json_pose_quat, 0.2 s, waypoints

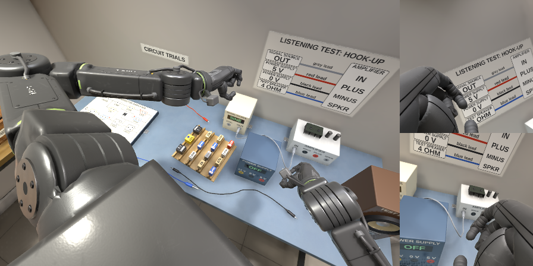R 434 53 1082, 1 39 -92, 100 0 1, 13, tips 15 22 91, 14 58 92, 6 36 62, -8 34 55, -18 33 50. L 471 295 1226, 55 -32 -78, -84 -21 -50, 8, tips 14 -25 90, 14 -55 92, 5 -36 62, -8 -34 56, -18 -33 50. Base. Head 46 53. Camera 97 63 1590, 42 43 -80, 72 -69 1
{"right": {"position": [0.434, 0.053, 1.082], "rotation": [0.138, -0.694, -0.692, -0.142], "gripper": 0.013, "thumb": [0.015, 0.022, 0.091], "index": [0.014, 0.058, 0.092], "middle": [0.006, 0.036, 0.062], "ring": [-0.008, 0.034, 0.055], "little": [-0.018, 0.033, 0.050]}, "left": {"position": [0.471, 0.295, 1.226], "rotation": [0.065, -0.706, 0.624, -0.329], "gripper": 0.008, "thumb": [0.014, -0.025, 0.090], "index": [0.014, -0.055, 0.092], "middle": [0.005, -0.036, 0.062], "ring": [-0.008, -0.034, 0.056], "little": [-0.018, -0.033, 0.050]}, "base": [0.000, 0.000, 0.000], "head": [0.806, 0.925]}

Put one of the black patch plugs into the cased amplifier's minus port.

{"right": {"position": [0.440, 0.046, 1.080], "rotation": [0.142, -0.694, -0.692, -0.142], "thumb": [0.015, 0.021, 0.091], "index": [0.015, 0.058, 0.092], "little": [-0.017, 0.033, 0.049]}, "left": {"position": [0.479, 0.287, 1.225], "rotation": [0.066, -0.707, 0.625, -0.324], "gripper": 0.009, "thumb": [0.014, -0.024, 0.090], "index": [0.015, -0.055, 0.092], "middle": [0.005, -0.037, 0.062], "little": [-0.017, -0.033, 0.049]}, "base": [-0.006, 0.015, 0.026], "head": [0.804, 0.925]}
